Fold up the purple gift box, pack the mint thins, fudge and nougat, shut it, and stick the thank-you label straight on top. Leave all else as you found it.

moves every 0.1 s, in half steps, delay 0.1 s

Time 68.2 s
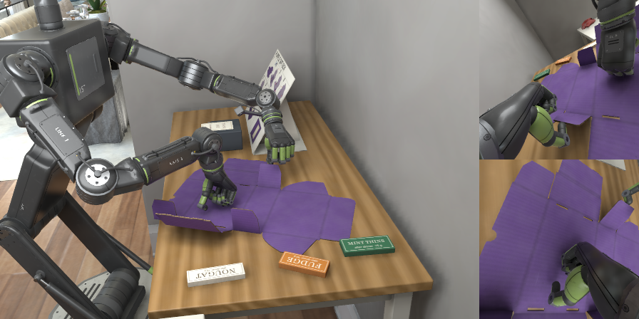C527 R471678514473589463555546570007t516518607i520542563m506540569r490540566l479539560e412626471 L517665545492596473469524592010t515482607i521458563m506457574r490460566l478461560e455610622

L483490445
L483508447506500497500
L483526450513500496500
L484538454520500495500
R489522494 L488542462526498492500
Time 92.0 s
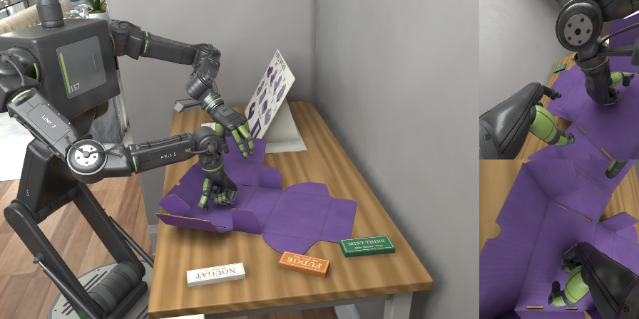C527 R472677513474589463556545569009t516518607i520542563m506542572r490540566l479539560e402621488 L493647542521597492436520574082t515500624i523405627m506401625r490460566l478461560e466600642

L548492501507534499500t500493500m500505500
L530494499507536499500t500494500m500505500
L521496499506536500500t500495500m500505500
L520496500506536500500t500495500m500505500
L518496499507536499500t500495500m500505500
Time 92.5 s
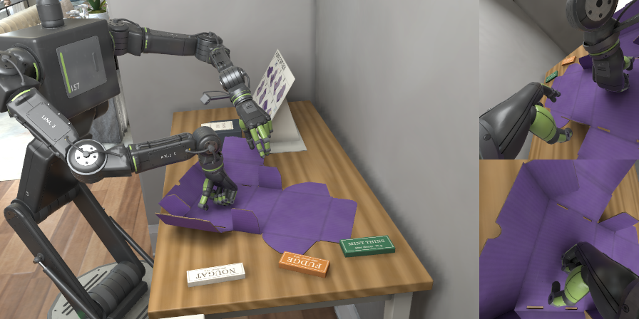C527 R472677513474589463556545569009t516518607i520542563m506542572r490540566l479539560e402621488 L506646542517598492463514592071t515491624i523400626m506409625r490460566l478461560e468591642

L520496498507536499500m500505500
L518496499507536499500t500497500m500505500
L518496499507536499500t500497500m500505500
L518496499507536499500m500505500
L517496497507536499500t500498500m500505500e508500459
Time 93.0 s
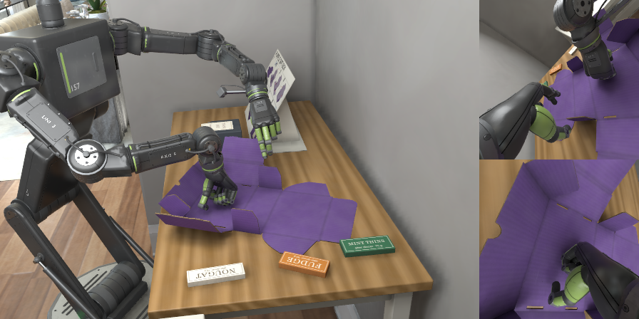C527 R472677513474589463556545569009t516518607i520542563m506542572r490540566l479539560e402621488 L512645542515599493496508600062t515485624i523400626m506417625r490460566l478461560e470589636

L517498497507536499500t500498500m500505500
L518510499510536499500m500505500
L514528497508534500500t500503500m500505500
L506560492504522499500m500505500
L500586489501510499500m500505500
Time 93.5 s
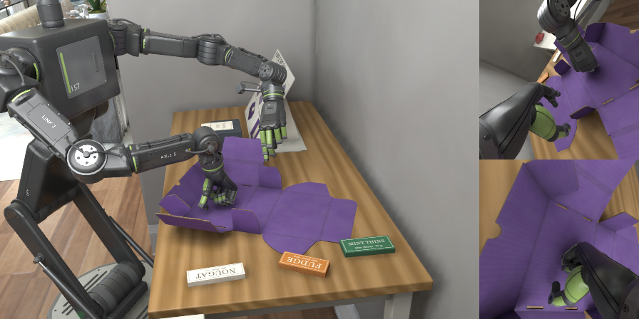C527 R472677513474589463556545569009t516518607i520542563m506542572r490540566l479539560e402621488 L517648542513599495529501596056t515483624i523400626m506425625r490460566l478461560e472591623

L497584491501502499500m500505500
L496564493m500505500
L496532496m500505500
L496508499m500505500
L499498501m500505500
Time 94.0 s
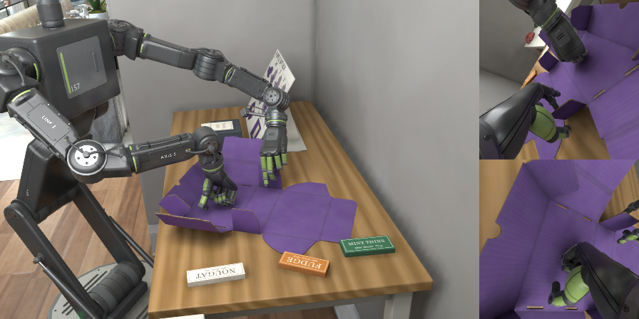C527 R472677513474589463556545570009t516518607i520542563m506542572r490540566l479539560e402621488 L516666540513599496533500595055t515486624i523400626m506432625r490460566l478461560e469600615

Lm500505500
Lm500505500
Lm500505500
Lm500505500
Lm500505500
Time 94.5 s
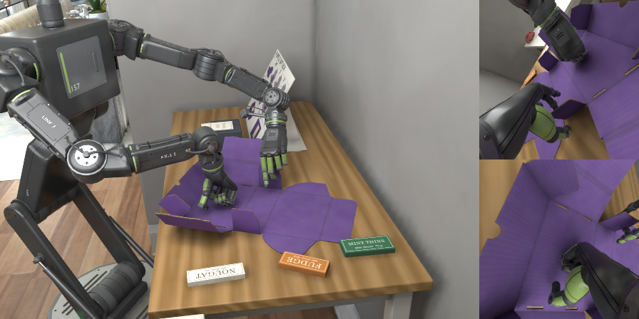C527 R472677513474589463556545569009t516518607i520542563m506542572r490540566l479539560e402621488 L516667540513599496532500595051t515486624i523400626m506440625r490460566l478461560e469600615

Lm500505500
Lm500505500
Lm500505500
Lt500495500i500499500m500501499
Li501500499m500502499
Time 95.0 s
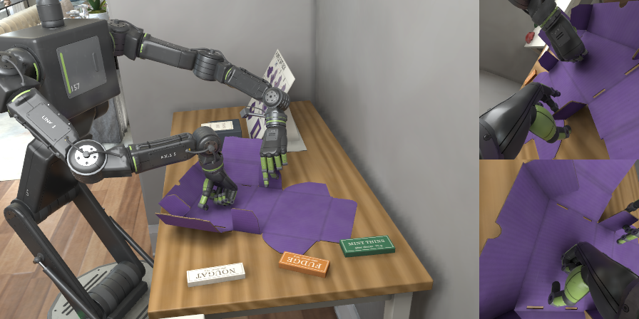C527 R472677513474589463556545569009t516518607i520542563m506542572r490540566l479539560e402621488 L516666540513599496532500595048t515486624i523400626m506448626r490460566l478461560e469600615

Lt500495500i501501499m500501500
Lt499496500i500502499
Lt499496500i500504499
Lt500496500i500505500
Lt500496500i500506500
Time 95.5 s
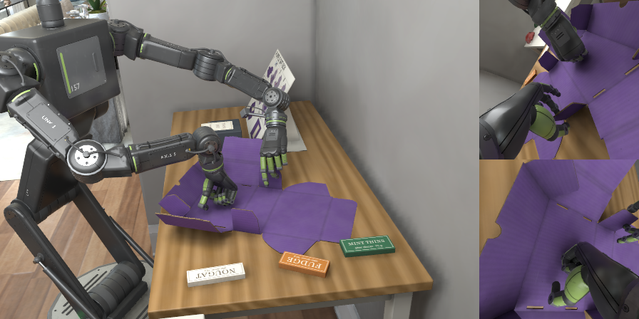C527 R472677513474589463556545569009t516518607i520542563m506542572r490540566l479539560e402621488 L516666540513599496532500595039t515480624i524403625m506449625r490460566l478461560e469600615

Lt500496500i500506500
Lt500496500i500506500
Lt500496500i500506500
Lt500496500i500506500
Lt500496500i500506500
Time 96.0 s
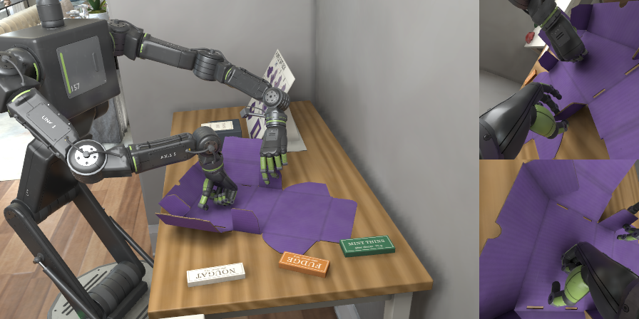C527 R472677513474589463556545569009t516518607i520542563m506542572r490540566l479539560e402621488 L516666540513599496532500595028t515474624i524412625m506449625r490460566l478461560e469600615

Lt500496500i500506500
L497496500t500496500i500505500
Lt500497500i500505500
L497496500t500497500i500505500
Lt500496500i500505500
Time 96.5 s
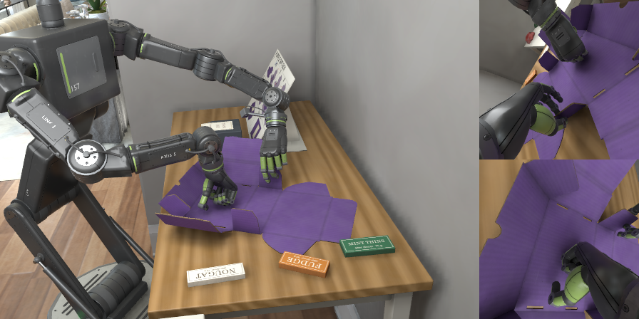C527 R472677513474589463556545570009t516518607i520542563m506542572r490540566l479539560e402621488 L516666540513599496532500595018t515468624i524421625m506449625r490460566l478461560e469600615

Li500505500
Lt500496500i500505500
Lt500501500i500504500
Li500504500
Li500504500
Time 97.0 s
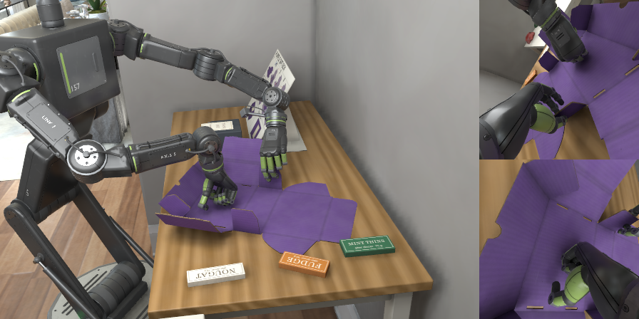C527 R472677513474589463556545569009t516518607i520542563m506542572r490540566l479539560e402621488 L516666540513599496532500595012t515465625i524429625m506449626r490460566l478461560e469600615

Li500504500
Li500504500
Li500504500
Li500504500
Li500504500
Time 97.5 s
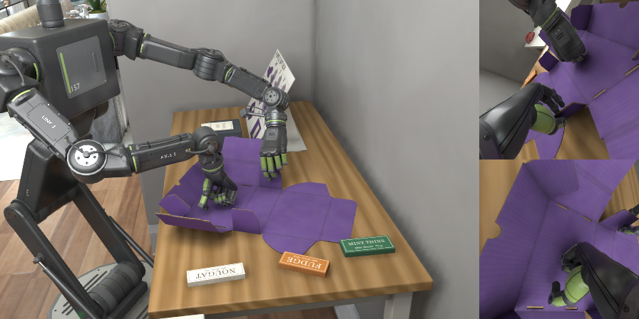C527 R472677513474589463556545570009t516518607i520542563m506542572r490540566l479539560e402621488 L516666540513599496532500595010t515467624i524435625m506449625r490460566l478461560e469600615

Li500504500
Li500504500
Li500505500
Li500505500
Li500505500
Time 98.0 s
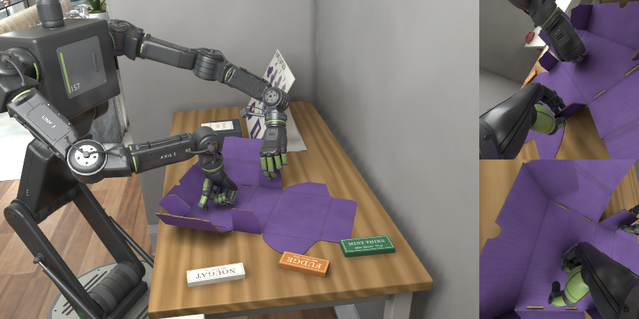C527 R472677513474589463556545569009t516518607i520542563m506542572r490540566l479539560e402621488 L516666540513599496532500595007t515467624i524441625m506449625r490460566l478461560e469600615

Li500505500
Li500505500
Lt500496499i500501499m500502499
Lt501489497i499503498m500505497r500500498l501500498
Lt500494500i500502500m501500500r500500501l501500500
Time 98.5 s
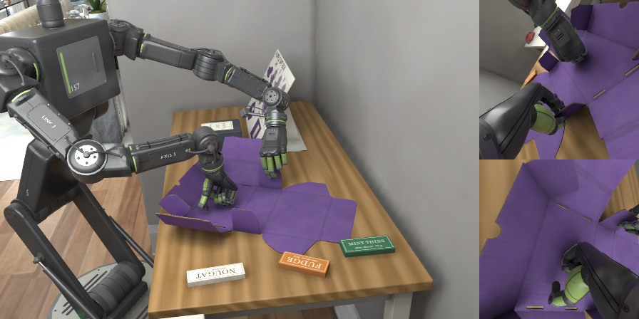C527 R472677513474589463556545569009t516518607i520542563m506542572r490540566l479539560e402621488 L516666540513599496532500595003t515467624i524448625m506449625r490460566l478461560e469600615

Lt500496499i500502500m500502499r499500500
Lt501490497i499505499m499506497r500499498l500500498
Lt501485494i498508497m499510495r500500497
Li498507497m499509495r500500497
Lt501484494i498508497m499510495r500500497l501500498
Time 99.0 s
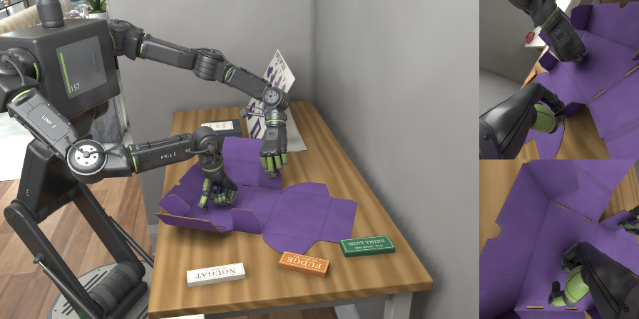C527 R472677513474589463556545569009t516518607i520542563m506542572r490540566l479539560e402621488 L516666540513599496532500595000t515463624i524449625m506450625r490459564l479460557e469600615

L493494501500500497500l501499498
L489490503497500494500m499509496r500500497l501499498
L484488504497500491500r500500497l500500498e504490533
L480484505497500489500
L473480507495500486500r500499497l500500498
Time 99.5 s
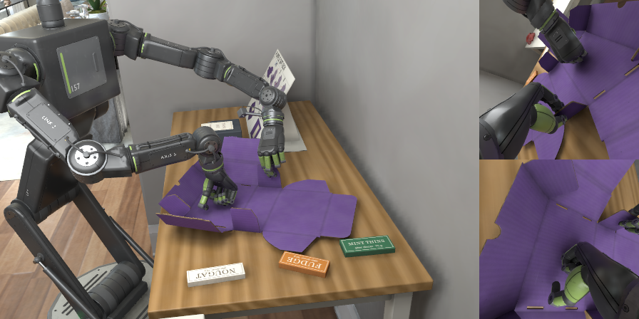C527 R472677514474589463556545570009t516518607i520542563m506542572r490540566l479539560e402621488 L515665540517598494533500595000t516464624i524450625m508451625r490460560l479460554e469599620

R497502497 L469480508493500484500
L466482508493500481500
L460482508493500481500t502483494r500499499l500499499
L457486508493500479500
L455490508493500479500
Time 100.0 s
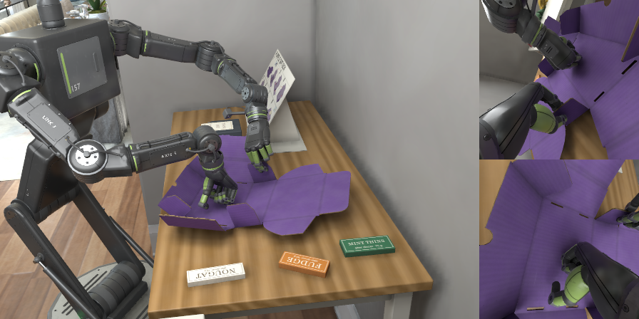C527 R472677514474589463555545570009t516518607i520542563m506542572r490540566l479539560e402621488 L508662543532594489532500595000t516464624i524450625m508451625r490459557l479459552e469597634

L453496509492500480500m497508495r499499499l500499499
L453502509492500480500
L456510509493502479500
L459514506493502479500m500507496r500499500
L465516506493500481500
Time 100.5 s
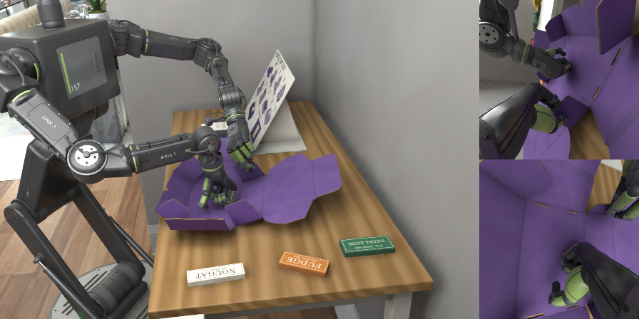C527 R472677513474589463556545570009t516518607i520542563m506542572r490540566l479539560e402621488 L498662546550585483532499595000t517464624i524449625m505452625r490458556l478458551e465597646

L470518507493500484500t500483494m500505497
L479520504
L486516500500502497500
L490512498
hold
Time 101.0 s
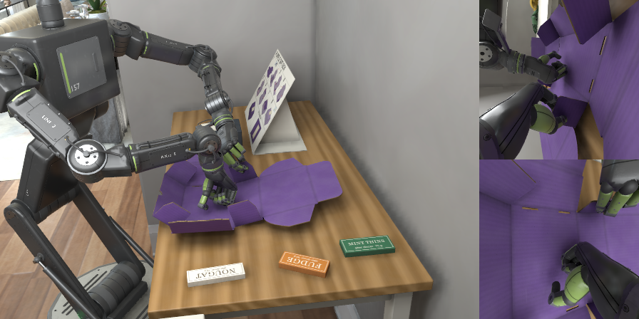C527 R472677514474589463556545570009t516518607i520542563m506542572r490540566l479539560e402621488 L494664547560577479532500595000t515465624i523450625m507453625r490457556l478458551e461604650

Lt502479493i498509496m499505497
Lt504469486i496514493m498510494
L493512498t505464482i495516492m498513492
Lt505463482
L492512500t504464482
Li494516492
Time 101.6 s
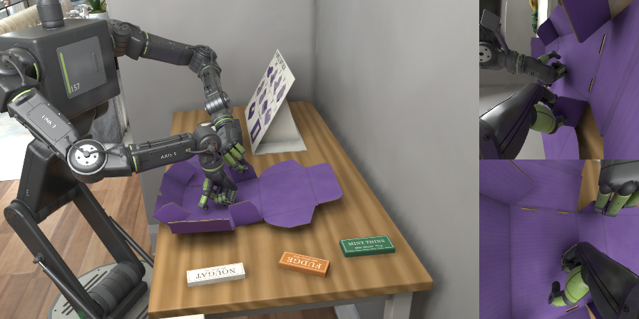C527 R472677514474589463556545570009t516518607i520542563m506542572r490540566l479539560e402621488 L494664547560577479532500595000t516465624i525451625m506454624r490457556l478458551e461604650

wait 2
R497502497 L492512497
R500502494 L496512493 B498499501
R504502490499502501500 L500510489 B495499504
R507502485499504501500 L503510483501504501500 B492498507
R512502480499504501500 L507510479500506500500 B490497508
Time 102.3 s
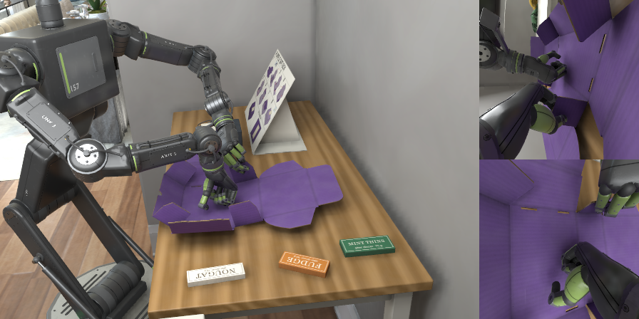C527 R472677514474589463556545570009t516518607i520542563m506542572r490540566l479539560e402621488 L494664547560577480531500595000t515464624i524450625m506453625r490457556l478458551e460604650

R515502478499504501500 L512510478500508500500t505465482i495517491m499511492 B488496510
R515502475499506501500 L513510473 B487496511
R516502473499506501500 L515510472501506501500 B486496511
R516502473499504501500 L516510471501506501500 B486496511
R515504475499504501500 L513510473501506501500 B487496511
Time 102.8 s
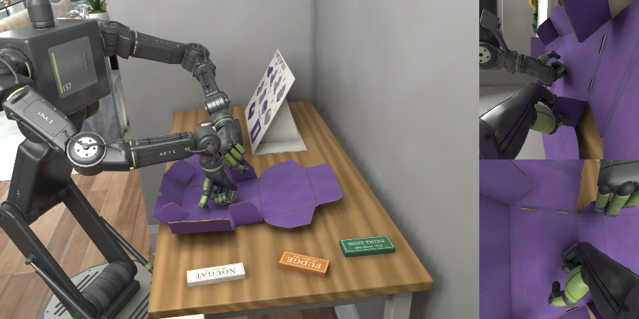C527 R472677513474589463556546570009t516518607i520542563m506542573r490540566l479539560e401618492 L494664547560577480532500595000t515464624i523450625m505453624r490457556l478458551e455601648

R512504478499504501500 L510510476501506501500 B488496510
R510502482499504501500 L509510480500506500500 B490497508
R506502486499504501500 L505510485 B492498506
R504504490 L500510489501504501500 B495499504
hold
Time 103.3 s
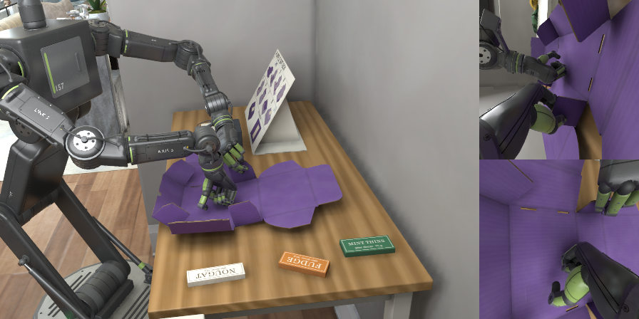C527 R471677513474589462556546569009t516518607i520542563m506542573r490540566l479539560e401615496 L494664547560577480531501595000t515464624i523450625m505453624r490457556l478458551e449598645

Li495518491m499511494
L493512498
hold
hold
L490514498
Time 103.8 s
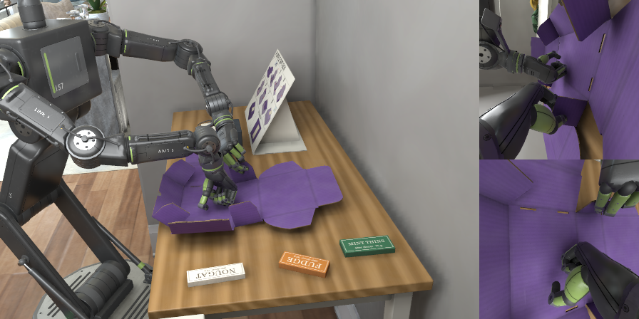C527 R472677513474589462556545570009t516518607i520542563m506542572r490540566l479539560e401615496 L494664547560577479532501595000t516464624i525450625m507453625r490457556l478458551e449597644

hold
hold
R490480496499490501500
R480466491499480504500
R476470490499474504500
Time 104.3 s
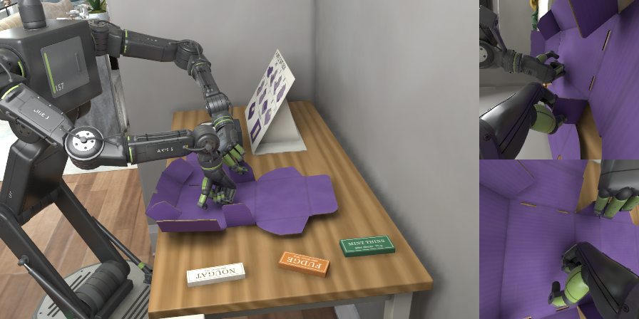C527 R471675513476589461552546572009t516518607i520542563m506543574r490540566l479539560e400615495 L493666547559578479532501595000t516464624i525451625m507452625r490457556l478458551e449597644

R472488488497470506500 Li494516491m497513491
R472504488497468506500
R473514490497470506500
R482530493499482504500 L500502503
R490538496500492503500
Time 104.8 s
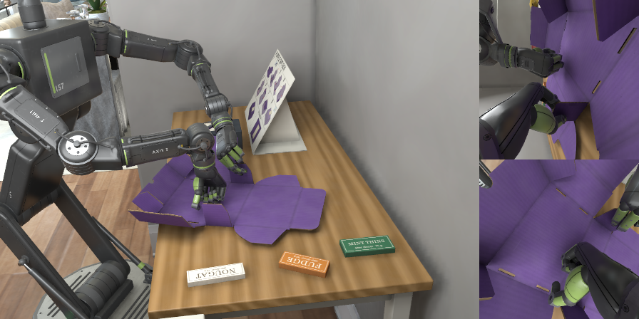C527 R465675510484587453529550582009t516518607i520542563m506544574r490540566l479539560e397616490 L493666546559578479533501594000t515464624i523452624m507452625r490457556l478458551e449597644

R496526499
hold
hold
R493520493496502504500
hold
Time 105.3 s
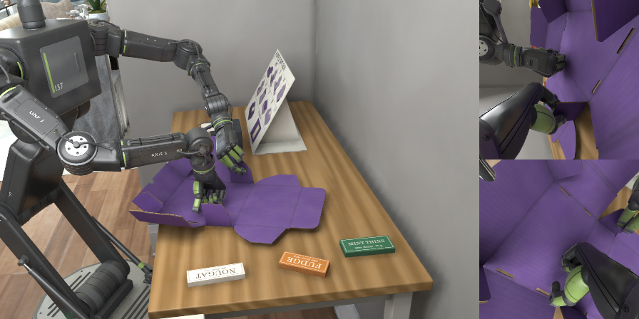C527 R465677510486588455528548583008t516518607i520542563m506541571r490540566l479539560e397617491 L493666547559578479533500595000t515464624i523452624m507452625r490457556l478458551e449597644

R493516493
R494492494497502503500
R497468497499500501500 L500502500501498499500
R499468501497500503500 L501500501501490499500
R499484501494500503500 L504498504500482500500
L507498507499476499500
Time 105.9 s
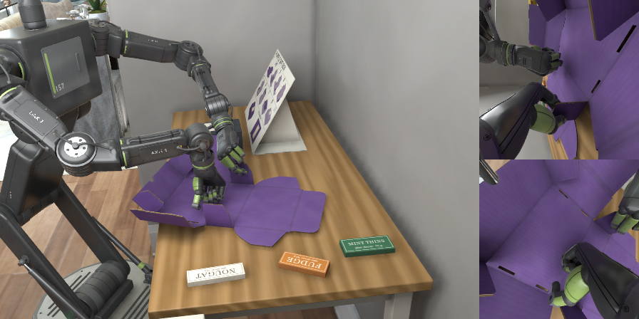C527 R465673510486588454528548583009t516518607i520542563m506544574r490540566l479539560e397616489 L493666547560578481530500595000t515464624i523452624m507452625r490457556l478458551e449599644

R497498500499500501500 L508500506500476497500
L508500503501476499500
L508498503501476499500
L507498502500480497500
L504498501499486499500
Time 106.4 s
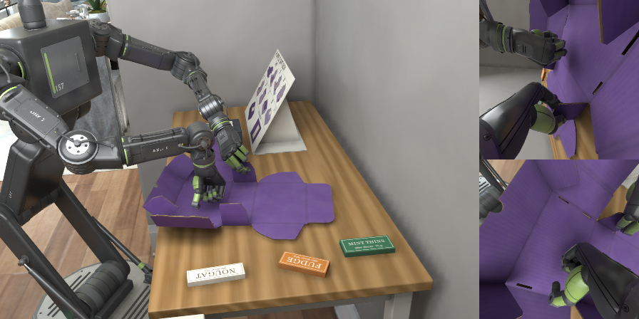C527 R465673510484587453527550582009t516518607i520542563m506544574r490540566l479539560e398616490 L496666549562578495509500600000t515464624i523452624m507452625r490457556l478458551e445608644

L501498501499492499500
R497502500
R497526500 L499500499
R497550500 Lt507465483i496515492m497515491
R497538500
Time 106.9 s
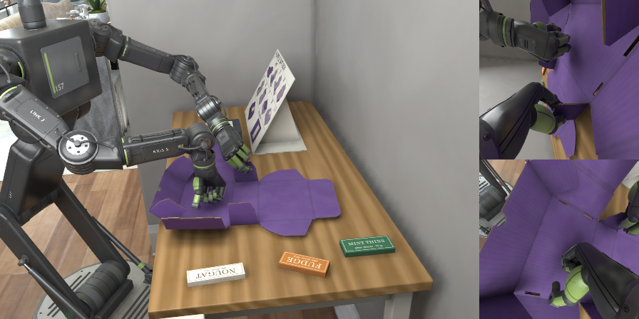C527 R465675510484587453527550582009t516518607i520542563m506544574r490540566l479539560e398616491 L497666549563578499502500600000t515464624i523453624m507451625r490457556l478458551e444610644

hold
hold
hold
R492524491
L499500499t507468485i497513493m498513492
